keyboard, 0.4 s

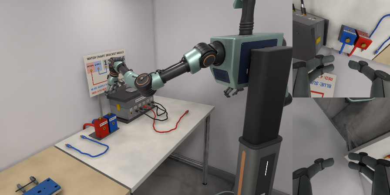R 626 546 1451, -10 93 36, -94 3 -35, 30, tips 0 -24 129, 12 23 130, -12 23 131. L -272 411 1269, -32 92 22, -40 9 -91, 30, tips 0 24 129, 12 -23 131, -12 -23 131. Base. Camera 689, -2 34 94, 100 6 0

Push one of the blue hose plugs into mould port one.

L> a22 r4 s8 q1
